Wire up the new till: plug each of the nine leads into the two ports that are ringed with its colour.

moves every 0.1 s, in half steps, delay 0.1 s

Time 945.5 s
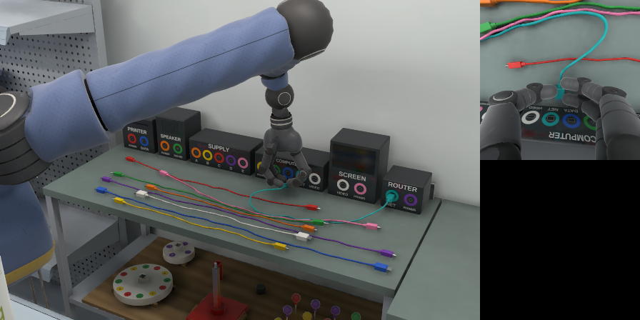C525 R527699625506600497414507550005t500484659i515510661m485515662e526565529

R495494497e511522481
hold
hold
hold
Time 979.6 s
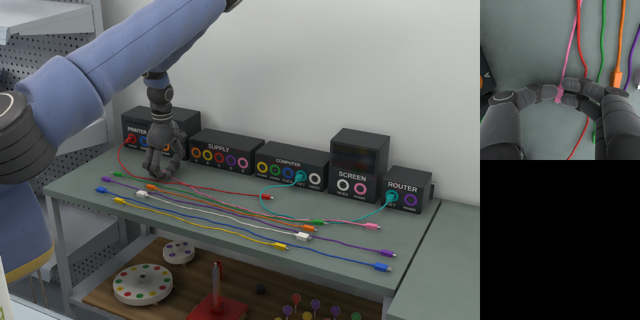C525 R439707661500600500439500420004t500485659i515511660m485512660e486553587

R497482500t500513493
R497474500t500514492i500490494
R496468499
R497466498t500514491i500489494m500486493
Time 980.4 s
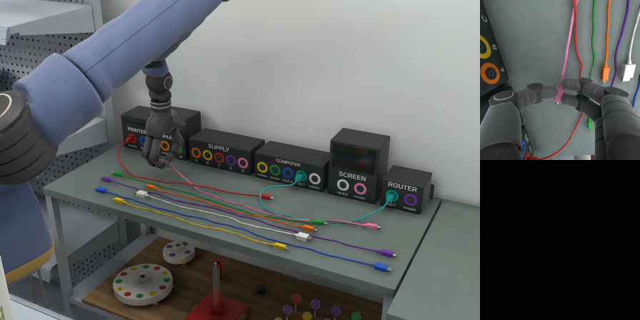C525 R439698661500600501439500420004t500485659i515511660m485512661e485546584

hold
Rt500517489i500487492m500484491
hold
hold
Rt500518488i500486491m500483490
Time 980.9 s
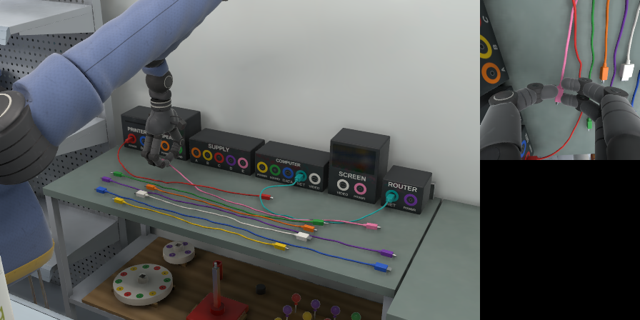C525 R439697661500600500439500420003t500485659i515511660m485512661e485546584

hold
Rt500519487i500485491m500482490
hold
hold
R511488495498510499500t500521486i500484490m500481489
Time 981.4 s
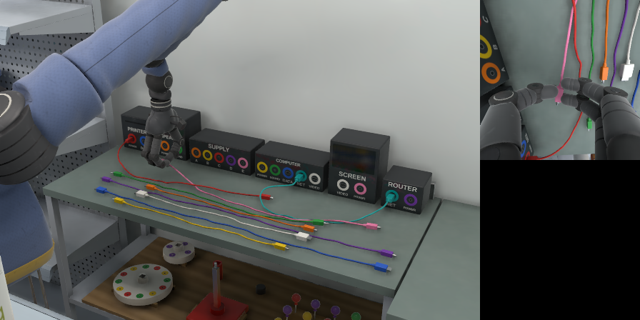C525 R439697661500600500439500420003t500485659i515511660m485512661e485546584

R528476491498524499500
R542468485500534500500t500521485i500484489m500480488
R543468484500536500500
R543474484498538499500t500522485i500483489m500479488e524496473
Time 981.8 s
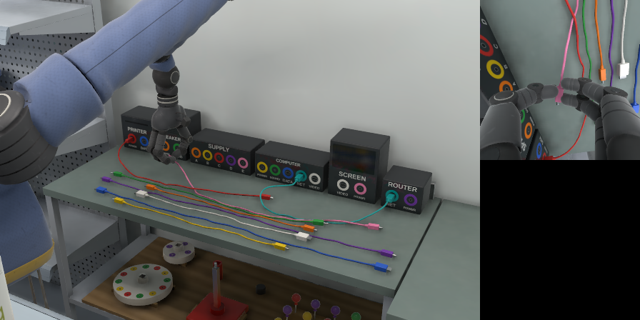C525 R445693659500600500426500433003t500486659i515511660m485512661e489545579

R540480484497538498500
R537486485498536499500t500523484i500482488m500478487
R536490484498536499500
R539492483498536499500t500524483
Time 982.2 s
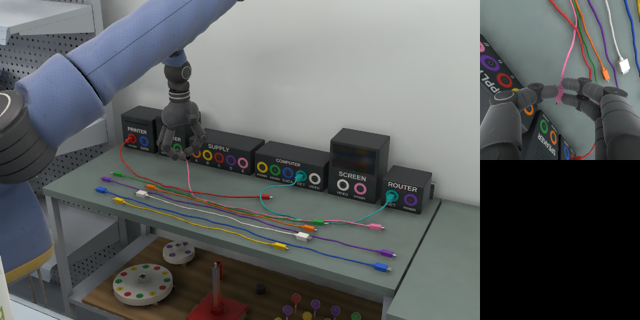C525 R454689655500600499411500455003t500486659i515511661m485513661e494545573

R537494482498536499500
R537496482498536499500e523512477
R536498484498536499500e522512479
R539498483498536499500e523514477
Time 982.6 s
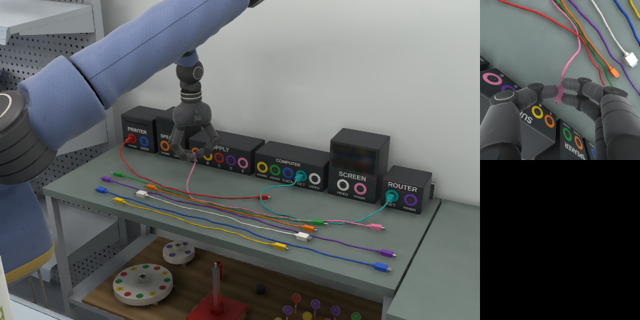C525 R463689651500600498402500481003t500486659i515511661m485513661e500547567

R539498483497536500500e524516476
R541502483497536500500e524516476
R543504484498536499500
R547512484498536499500
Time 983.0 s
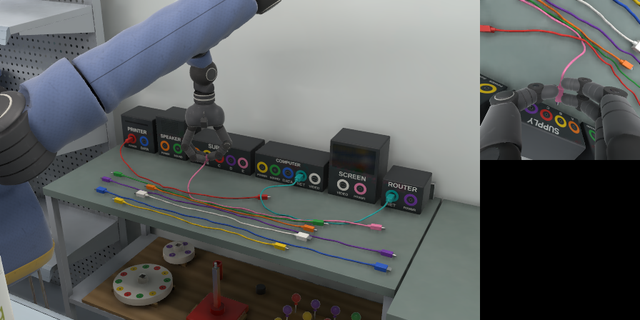C525 R472689648499600496400500507003t500486659i515511661m485513661e505549561

R555518487500534500500
R561524489500532500500
R562528492500530500500
R539522496498520499500
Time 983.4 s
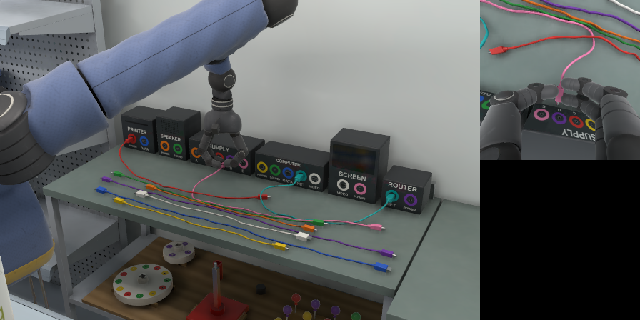C525 R484694645498600496405499532003t500486659i515511661m485513661e511554556

R516508499
hold
hold
hold
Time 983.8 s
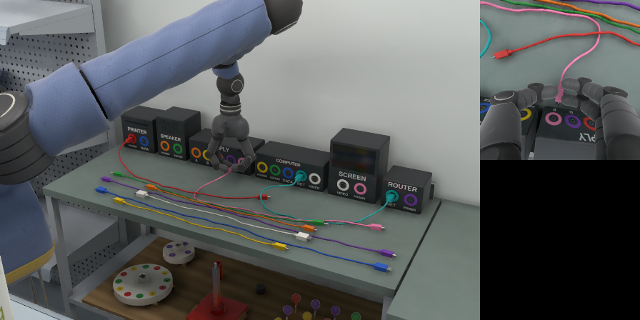C525 R488696645498600495407500538003t500486659i515511661m485513661e513558555

hold
hold
hold
hold
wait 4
